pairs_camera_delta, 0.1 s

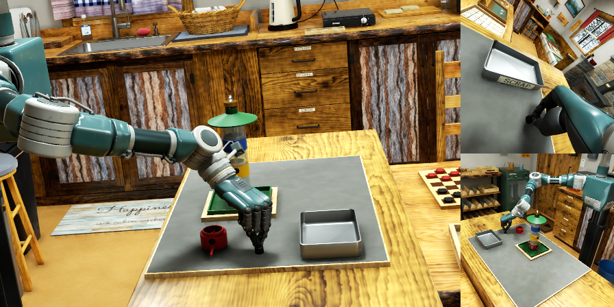R 57 176 1457, 13 97 20, 80 1 -60, 0, tips 13 43 122, 18 48 124, 6 45 63, -10 43 56, -22 42 51. Base. Camera 644, -10 -95 -30

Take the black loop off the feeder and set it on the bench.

position x=+0 y=+0 z=+0 grip=+1 thumb thumb_x=+6 thumb_y=+2 thumb_z=+0 index index_x=-1 index_y=+4 index_z=+1 middle middle_x=+0 middle_y=-3 middle_z=+10 ring ring_x=+0 ring_y=+0 ring_z=+0 little little_x=+0 little_y=+0 little_z=+0 | base forward=+0 left=+0 turn_left=+0.0
